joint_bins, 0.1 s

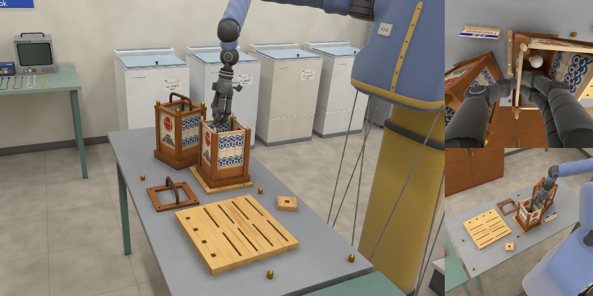R joints 101 64 -122 120 -60 -13 56, 652 -397 1044, 19 4 -98, 6 100 6, 2, tips 0 -14 176, 15 11 178, -15 10 178. Torso joints 917. Base. Camera 1362 958 1620, -43 -80 -42, -89 46 4

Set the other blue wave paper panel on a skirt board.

128 128 128 128 128 128 128 0 128 124 129 128 131 129 128 131 129 128 128 128 128
